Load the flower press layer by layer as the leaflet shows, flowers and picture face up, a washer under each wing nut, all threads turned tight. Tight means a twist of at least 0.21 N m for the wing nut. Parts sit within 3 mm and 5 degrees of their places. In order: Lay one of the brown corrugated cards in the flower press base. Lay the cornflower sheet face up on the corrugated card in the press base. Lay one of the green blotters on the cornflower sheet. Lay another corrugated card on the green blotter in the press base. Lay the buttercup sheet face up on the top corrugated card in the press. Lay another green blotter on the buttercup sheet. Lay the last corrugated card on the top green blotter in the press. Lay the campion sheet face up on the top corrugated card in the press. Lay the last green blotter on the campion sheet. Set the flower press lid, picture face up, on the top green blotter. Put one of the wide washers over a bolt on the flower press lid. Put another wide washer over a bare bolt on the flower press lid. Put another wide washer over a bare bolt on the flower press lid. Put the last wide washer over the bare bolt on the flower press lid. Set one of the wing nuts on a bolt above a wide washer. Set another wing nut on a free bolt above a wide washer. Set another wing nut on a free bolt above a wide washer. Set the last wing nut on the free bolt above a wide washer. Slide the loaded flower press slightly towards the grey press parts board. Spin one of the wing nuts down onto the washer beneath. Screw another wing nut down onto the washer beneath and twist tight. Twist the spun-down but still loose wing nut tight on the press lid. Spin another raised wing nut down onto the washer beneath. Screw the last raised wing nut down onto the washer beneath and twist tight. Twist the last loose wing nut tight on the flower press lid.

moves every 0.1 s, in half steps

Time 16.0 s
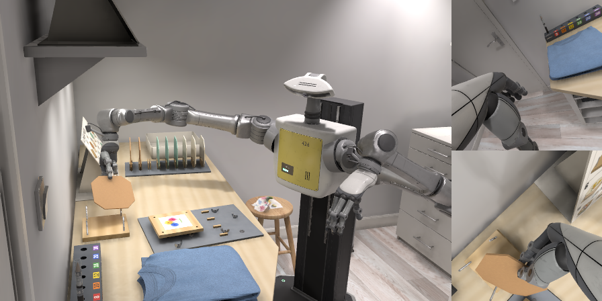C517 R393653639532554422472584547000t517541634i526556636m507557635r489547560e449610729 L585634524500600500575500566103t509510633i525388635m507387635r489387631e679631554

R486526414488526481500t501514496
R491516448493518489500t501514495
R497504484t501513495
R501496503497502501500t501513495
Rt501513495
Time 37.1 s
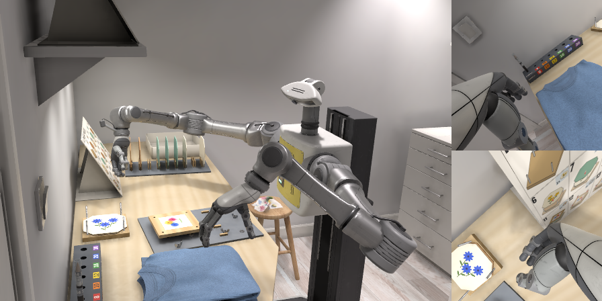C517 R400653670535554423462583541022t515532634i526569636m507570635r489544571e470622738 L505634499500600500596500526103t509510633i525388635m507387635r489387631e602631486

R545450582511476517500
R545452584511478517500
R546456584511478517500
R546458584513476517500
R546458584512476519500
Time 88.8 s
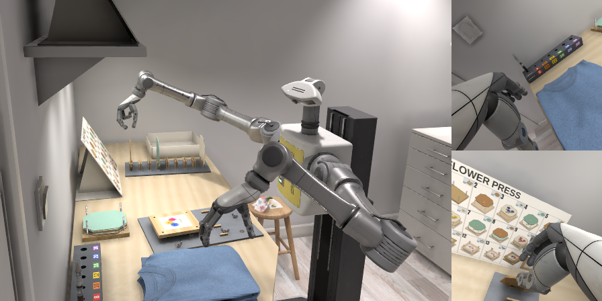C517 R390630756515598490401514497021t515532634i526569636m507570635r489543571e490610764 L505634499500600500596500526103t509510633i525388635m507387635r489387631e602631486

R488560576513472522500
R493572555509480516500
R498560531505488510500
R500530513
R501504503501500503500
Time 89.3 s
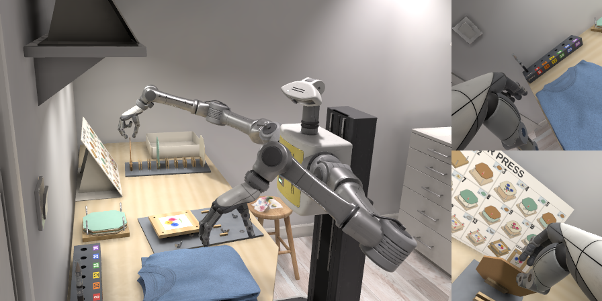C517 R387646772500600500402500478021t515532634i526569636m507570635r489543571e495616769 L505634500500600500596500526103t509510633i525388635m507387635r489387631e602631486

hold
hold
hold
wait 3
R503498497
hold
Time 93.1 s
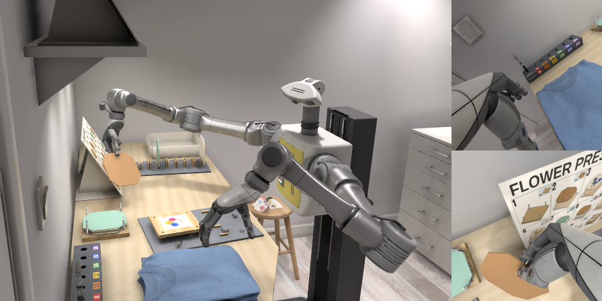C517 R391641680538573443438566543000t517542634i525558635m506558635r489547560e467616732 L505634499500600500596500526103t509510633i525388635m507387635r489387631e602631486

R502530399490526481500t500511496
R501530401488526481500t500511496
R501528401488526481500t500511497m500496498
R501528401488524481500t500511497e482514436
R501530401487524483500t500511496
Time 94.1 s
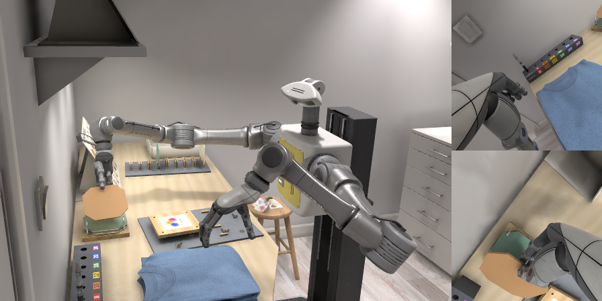C517 R391656626527547416486588545000t517542634i525558635m507558635r489547560e459626700 L505635499500600500596500526103t509510633i525388635m507387635r489387631e602631486

Rt499511496
Rt499511496
Rt499511496
Rt499511496
Rt499511496
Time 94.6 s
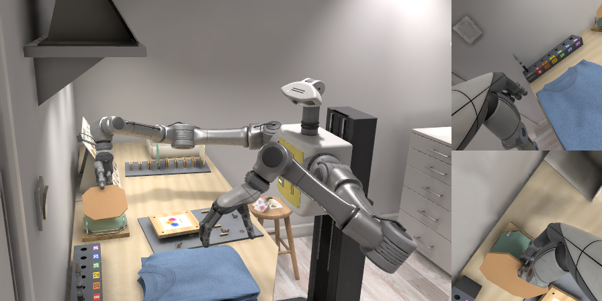C517 R391656626526547416486588545000t517542634i525558635m507558635r489547560e459626700 L505634499500600500596500526103t509510633i525388635m507387635r489387631e602631486

Rt499511496
R502500505t499511496
R502500507t499511496
Rt499511496
Rt499511496
R503498503t499511496
Rt499511496
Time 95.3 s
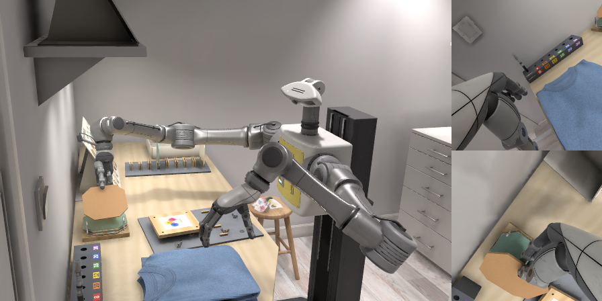C517 R391656627526547416486588545000t517542634i525558635m507558635r489547560e459626701 L505634499500600500596500526103t509510633i525388635m507387635r489387631e602631486

R503502503496502501500t499511496
R502512507489506502500t499511496
R501524509487508502500t499511496
R501536509487504500500t499511496
R503540503490500499500t499510496i499493497
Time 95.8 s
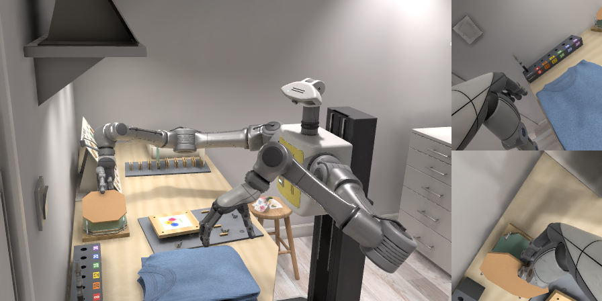C517 R391663628522539411487592537000t517542634i525558635m507558635r489547560e461633706 L505634499500600500596500526103t509510633i525388635m507387635r489387631e602631486

R502536501492500497500t498510496
R501530503492502497500t498511496
R503526503492500499500t499511496i499495498m500497498
R503522503494500500500t499511496
R501510503t499511496
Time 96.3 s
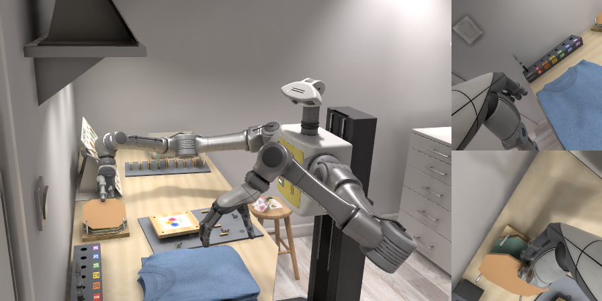C517 R391670628523533408489594532000t517542634i526557635m507558634r489547560e462639708 L505634499500600500596500526103t509510633i525388635m507387635r489387631e602631486

R501502503498500499500t498511497
Rt498511497
R503498503t498511497
Rt498511496
Rt498511496
R501500503t499506498i499497499m500498499
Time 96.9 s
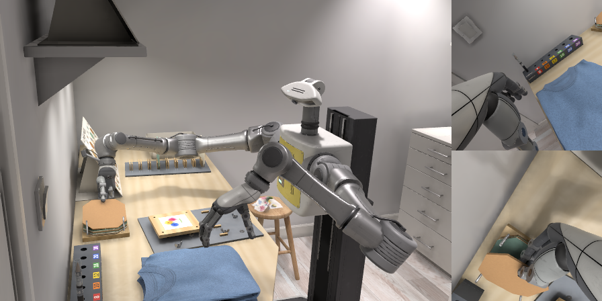C517 R391670628523533408489594531000t517542634i526557635m507558635r489547560e462640708 L505634499500600500596500526103t509510633i525388635m507387635r489387631e602631486

Rt500501500i500499500m500499500
R503506503t500499500i500501500m500501500
R502518505
R499524510t500499500i500501500m500501500e503504499
R497518514t500499500i500501500m500501500
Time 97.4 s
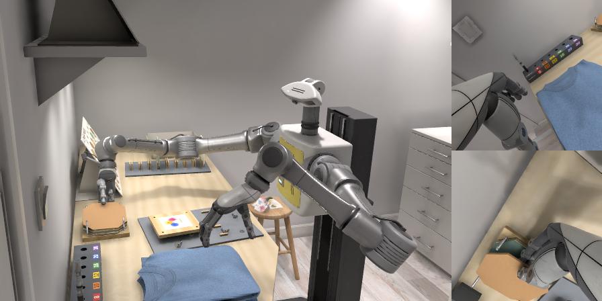C517 R390674628523533408489594531003t517540634i526559635m507560635r489547560e462641708 L505634499500600500596500526103t509510633i525388635m507387635r489387631e602631486

R498512518t499495500i500504500m500504500
R498508518t499492500i500509500m500511501r500498505
R496500522m500511501r500497507
R495492526i500506500m499509501r500497507
R493484531m500504500r500499506
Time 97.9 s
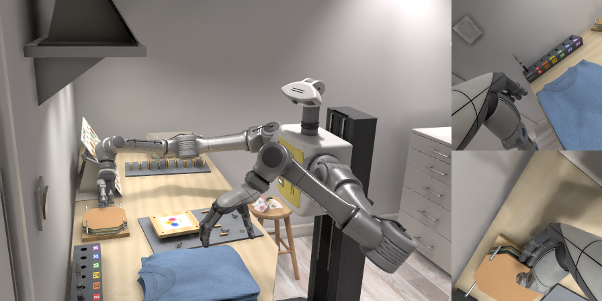C517 R389676634523533408489594531021t516532634i526568635m507571635r489544567e462641710 L505634499500600500596500526103t509510633i525388635m507387635r489387631e602631486

R490470539m500499500
R498454548502498501500
R514440551503496503500
R534440554506492508500r500500501
R558452563508486513500
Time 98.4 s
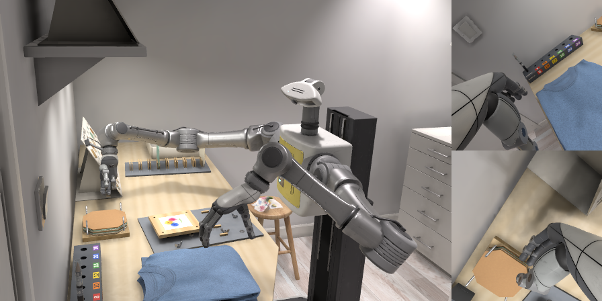C517 R391664646524536410485593533022t515532634i526570635m507570635r489544571e464636720 L505634499500600500596500526103t509510633i525388635m507387635r489387631e602631486

R574466567510482514500
R580470569510480514500
R580470569510480514500e541484587
R580472569510480514500e545474584
R580472567510478514500e547478576
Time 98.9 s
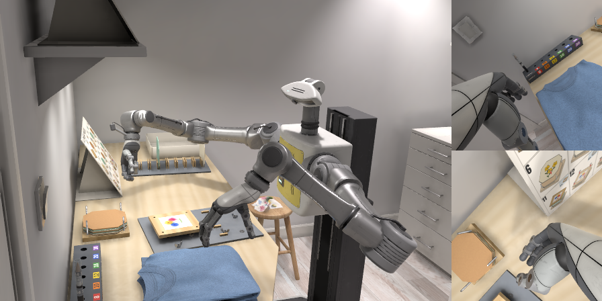C517 R411656665532549419466586538022t515532634i526570635m507570635r489544572e475632746 L505634499500600500596500526103t509510633i525388635m507387635r489387631e602631486

R580470569512478515500
R580470567512480513500
R580470567512480515500
R580470567510480514500
R582470569510480514500
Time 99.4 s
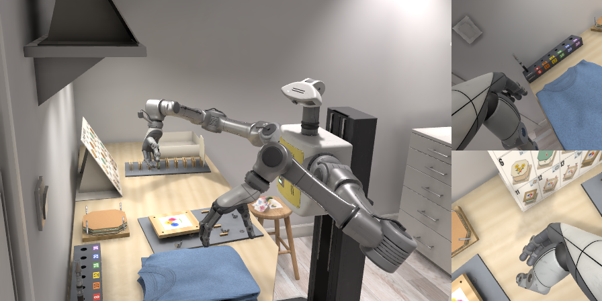C517 R431649681536561430448576540022t515532634i526570635m507570635r489544572e492623767 L505634499500600500596500526103t509510633i525388635m507387635r489387631e602631486

R580470569512480515500
R578470568512480515500
R577470570511480512500
R574470573511480512500
R571470574512480515500
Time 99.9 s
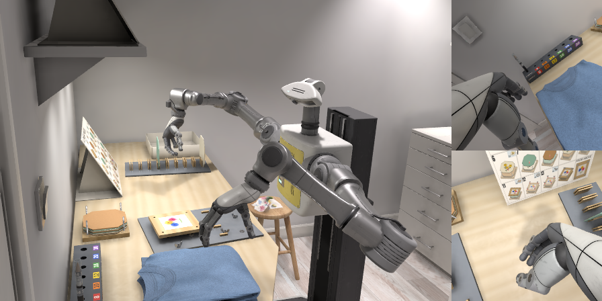C517 R454641703538574445430562536022t515532634i526570635m507570635r489544572e519602781 L505634500500600500596500526103t509510633i525388635m507387635r489387631e602631486

R566470577512480515500e646324477
R562468577512480515500e637346455
R556468581511482517500e621398458
R550472586512482515500e606436465
R544472592512482515500e592464475
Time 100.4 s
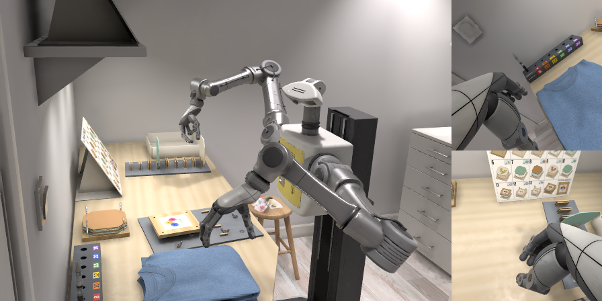C517 R469634725535585460416547528022t515532634i526570635m507570635r489544572e556567772 L505634499500600500596500526103t509510633i525388635m507387635r489387631e602631486

R537472594512482515500e580498495
R532472596512480515500e569522510
R528474599512480515500e559532513
R524476600514482515500e552528508
R520484598514480515500e542536513
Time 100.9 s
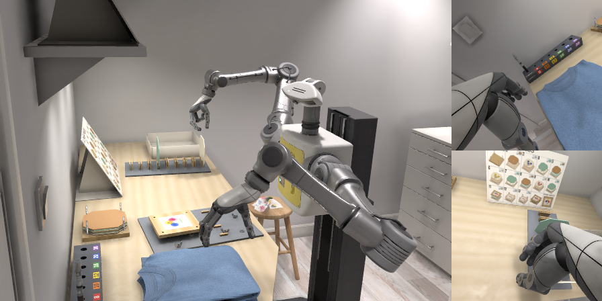C517 R477627752526593474406531516022t515532634i526570635m507570635r489544572e576571772 L505634499500600500596500526103t509510633i525388635m507387635r489387631e602631486

R515494596514478515500e533538514
R505510593515476518500
R497524592516472521500
R492536588515470522500
R488548589517468525500
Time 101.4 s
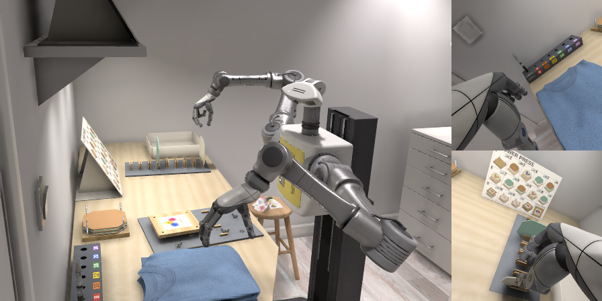C517 R477632778513599491401512495022t515532634i526570635m507570635r489544572e583580776 L505634499500600500596500526103t509510633i525388635m507387635r489387631e602631486

R487558578515472522500
R490570558511478517500e496520511
R494562534507486511500
R497532514
R501508503
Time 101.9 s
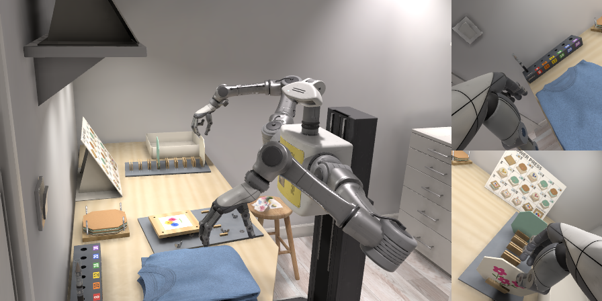C517 R474647792500600500402500479022t515532634i526570635m507570635r489544572e582585778 L505634500500600500596500526103t509510633i525388635m507387635r489387631e602631486

R503500499502500501500
hold
hold
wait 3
R501498498
hold
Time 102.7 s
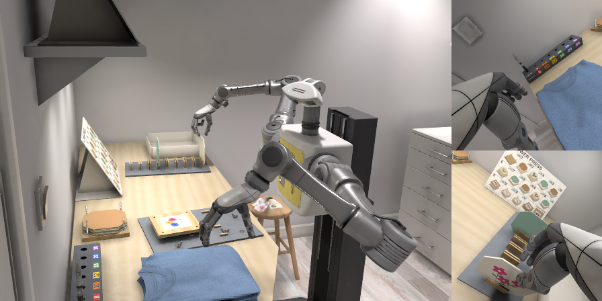C517 R474647792500600500402500479022t515532634i526570635m507570635r489544572e583585778 L505634499500600500596500526103t509510633i525388635m507387635r489387631e602631486

hold
hold
R503522499t500503500i500498500m500497500
R503544499t501505500i500496500m500495500
R502534501500498500500i500496500m500495500
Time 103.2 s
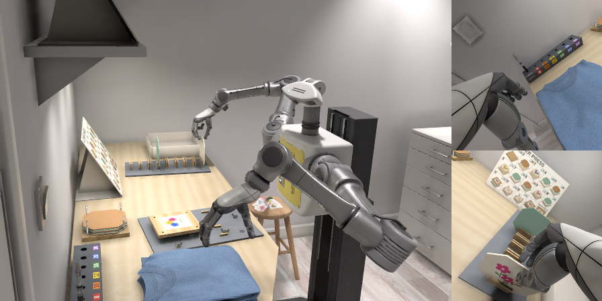C517 R474653791500600500402500479015t516535634i526567635m507566635r489544572e582585779 L505634499500600500596500526103t509510633i525388635m507387635r489387631e602631486

R502514501t501504500i500496500m500495500
Rt501504500i500496500m500495500
R503500499t501504500i500495500m500495500
Rt501504500i500495500m500494500
R502492501t501504500i500495500m500494500
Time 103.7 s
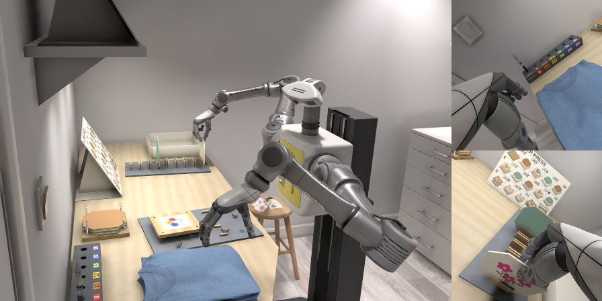C517 R474654791500600500402500478002t517541634i526560635m507558636r489544572e581586779 L505634499500600500596500526103t509510633i525388635m507387635r489387631e602631486

R503454499498502499500t501504500i500495500
R504418489497504497500t500502500i499499500m500498499
R508414460493514489500t501507497i499498498m499496497r500500498
R513426433490524481500t501512495i498497498m499494496r500500497
R514438418487530476500t501513495i499495498r500500497
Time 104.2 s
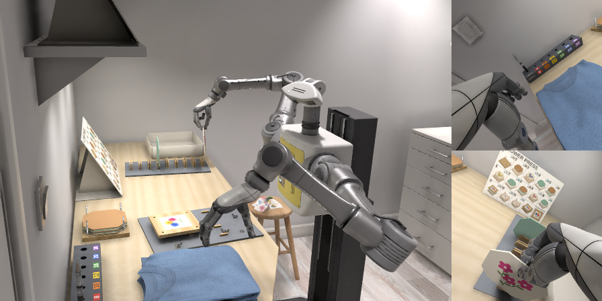C517 R477635781510599494401509491000t517542634i525559635m507556635r489544569e583580776 L505634499500600500596500526103t509510633i525388635m507387635r489387631e602631486

R510444417487530476500t501512496r500500497
R502456416487528478500t501511497i499494498r500500497
R491468416486526480500t500511497r500500497
R477486415488524481500t500511496r500501497
R462500416489522483500t500511496r500501497
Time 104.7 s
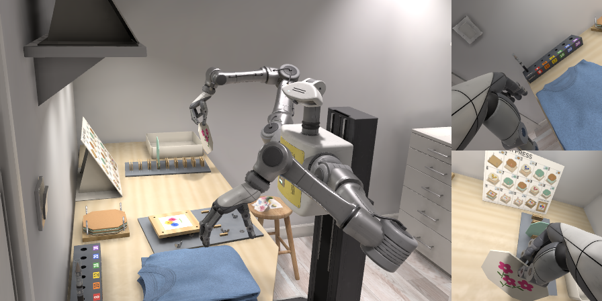C517 R474626757525594479405528514000t517543634i526558635m507556635r489544564e576572773 L505634499500600500596500526103t509510633i525388635m507387635r489387631e602631486

R452512415488520485500t500511496r500501497
R445518415490520486500t500511496r500501497e409516523
R445520417490518486500t500511496
R445520417489518488500t500511496r500501498
R445522417491518488500t500511496r500501499
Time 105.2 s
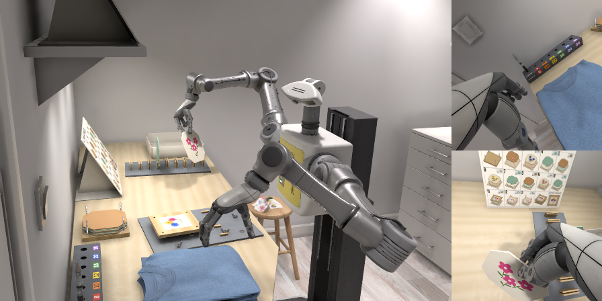C517 R461631735533589467413542526000t517543634i526558635m507556635r489546561e550577779 L505634499500600500596500526103t509510633i525388635m507387635r489387631e602631486

R443520414492518487500t500511496
R443520414490520486500t500511496
R443522414490520486500t500511496
R445522415491518488500t500511496m500495498
R445520415491518488500t499511496
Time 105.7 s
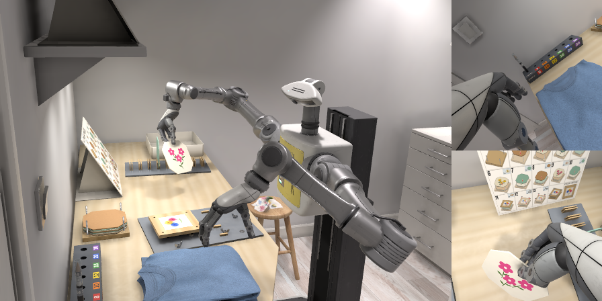C517 R445637711537581454425555537000t517543634i526558635m507556635r489546560e516600779 L505634500500600500596500526103t509510633i525388635m507387635r489387631e602631486

R445520415492518487500t499511496e390562452
R445520415492518487500t499511496
R446520413492518487500t499511496
R446522413491520488500t499511496
R445522415489520488500t499511496
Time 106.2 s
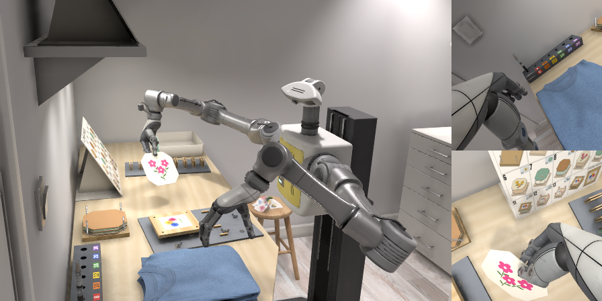C517 R429642686538572442440567544000t517543634i526558635m507556635r489546560e489614763 L505634499500600500596500526103t509510633i525388635m507387635r489387631e602631486

R447522417491518488500t499511496
R447520415491518488500t499511496
R445520415492520487500t499511496
R445522417492520487500t499511496
R445522417489520488500t499511496
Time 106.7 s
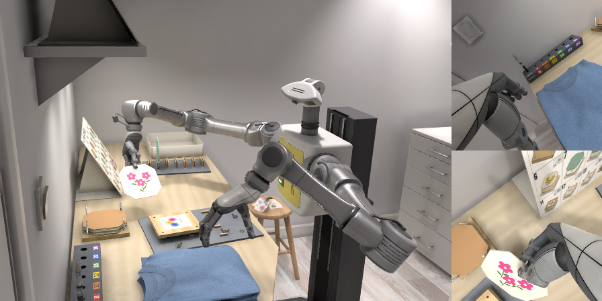C517 R412649660536561430460578548000t517542634i526558635m507556635r489546560e472621742 L505634499500600500596500526103t509510633i525388635m507387635r489387631e602631486

R447520417489520488500t499511496
R447520417491520488500t499511496
R445520417491520488500t499511496
R445522417491520488500t499511496
R446520419491520488500t498511496
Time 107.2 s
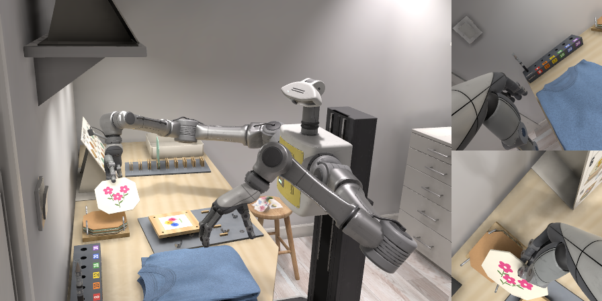C517 R397654635530551419480586547000t517542634i525558635m507556635r489546560e462624716 L505634499500600500596500526103t509510633i525388635m507387635r489387631e602631486

R450518425491518490500t498511496i499495498
R469512455493512495500t498511496
R488504487t498511496
Rt498511496
Rt498511496
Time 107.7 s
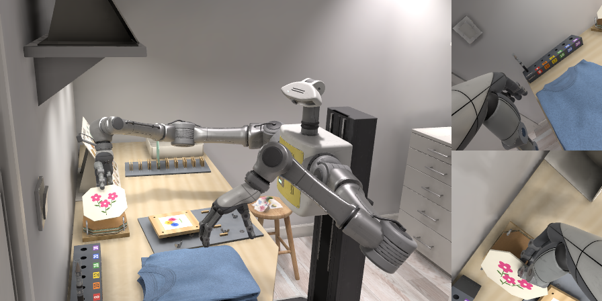C517 R391656627527547416486588545000t517542634i526558635m507556635r489546560e459624701 L505634499500600500596500526103t509510633i525388635m507387635r489387631e602631486

Rt498511496
R501498503t498511496
Rt498511496
Rt498511496
R502498505t498511496
R502498507t498511496
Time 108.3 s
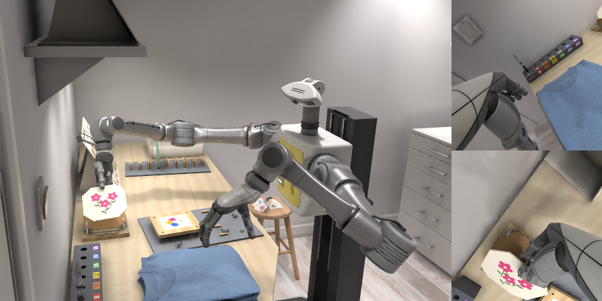C517 R391656627526547416486588545000t517542634i526558635m507556635r489546560e459624701 L505634499500600500596500526103t509510633i525388635m507387635r489387631e602631486

Rt498511496
Rt498511496
Rt498511496
Rt498511496
R503498503495500502500t498511496
R502502505486498510500t497511496
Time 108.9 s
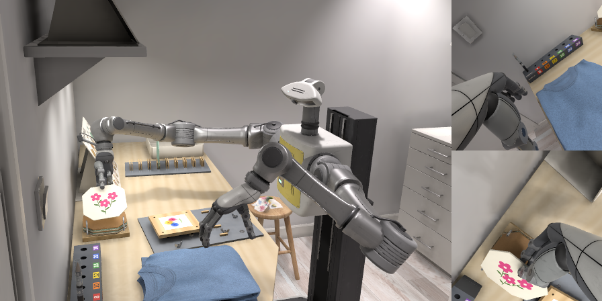C517 R391656627526545414484589542000t517542634i526558635m507556635r489546560e460625703 L505634499500600500596500526103t509510633i525388635m507387635r489387631e602631486

R502512507481498512500t497511496
R501532509483500507500t497511496
R500544506485500499500t497511496i499496499e506532513
R501542503488500498500t497511496
R501534503491500497500t497511496
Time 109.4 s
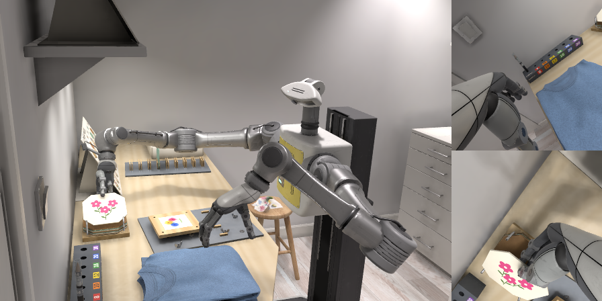C517 R390666628525534409481594530000t517542634i526558635m507556635r489546560e461634710 L505634499500600500596500526103t509510633i525388635m507387635r489387631e602631486

R503530503492500497500t497511496
R503522503494500498500t497511496
R503512503496500499500t497511496
R502502501t497511496
Rt497511496
